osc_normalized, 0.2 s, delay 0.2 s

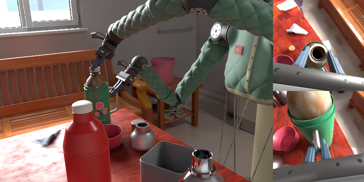R 734 -300 167, 78 8 -62, 10 -100 0, 13. L 817 -292 311, 50 -35 -80, -58 -82 0, 50. Base. Camera 1090 975 573, -34 -89 -29, -93 37 -4

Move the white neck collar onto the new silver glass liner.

[0.000, 0.000, 0.000, 0.000, 0.000, 0.000, 1.00, 0.001, 0.000, 0.046, 0.000, 0.000, 0.000, 0.13, 0.000, 0.000, 0.000]
